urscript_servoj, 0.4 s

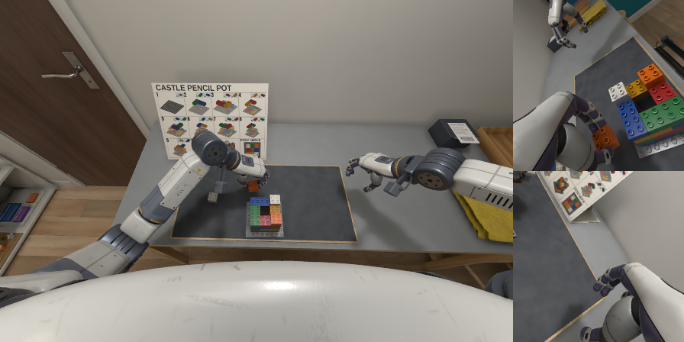R joints 57 86 -88 121 60 -29 17, 426 -337 142, 0 -1 -100, 87 49 0, 55, tips 15 12 124, 24 81 126, 6 81 126, -10 40 66, -21 39 59. L joints 23 18 -39 108 -128 82 147, 428 2 121, 1 0 -100, -13 99 0, 26, tips 15 -24 124, 23 -65 125, 6 -65 125, -10 -40 59, -21 -39 54. Torso joints 760. Base. Head -1 58. Camera 119 -1 697, 53 -1 -85, -2 -100 0
servoj([0.9907, 1.5091, -1.5301, 2.1040, 1.0434, -0.5031, 0.2980]) # right
rq_move(110) # right
set_thumb([0.015, 0.012, 0.124]) # right
set_index([0.024, 0.081, 0.126]) # right
set_middle([0.006, 0.081, 0.126]) # right
set_ring([-0.010, 0.040, 0.066]) # right
set_little([-0.021, 0.039, 0.059]) # right
servoj([0.4047, 0.3170, -0.6802, 1.8909, -2.2417, 1.4318, 2.5629]) # left
rq_move(186) # left
set_thumb([0.015, -0.024, 0.124]) # left
set_index([0.023, -0.065, 0.125]) # left
set_middle([0.006, -0.065, 0.125]) # left
set_ring([-0.010, -0.040, 0.059]) # left
set_little([-0.021, -0.039, 0.054]) # left
set_torso([0.760])
set_base([0.000, 0.000, 0.0000])
set_head([-0.0201, 1.0102])

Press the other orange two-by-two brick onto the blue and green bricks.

servoj([0.9909, 1.5083, -1.5299, 2.1036, 1.0431, -0.5041, 0.2984]) # right
rq_move(109) # right
set_thumb([0.015, 0.011, 0.124]) # right
set_index([0.024, 0.082, 0.126]) # right
set_little([-0.021, 0.039, 0.060]) # right
servoj([0.3949, 0.3389, -0.7107, 2.0233, -2.1745, 1.5212, 2.5547]) # left
rq_move(224) # left
set_thumb([0.017, -0.046, 0.118]) # left
set_index([0.022, -0.054, 0.122]) # left
set_middle([0.005, -0.054, 0.121]) # left
set_ring([-0.010, -0.041, 0.057]) # left
set_little([-0.021, -0.040, 0.052]) # left
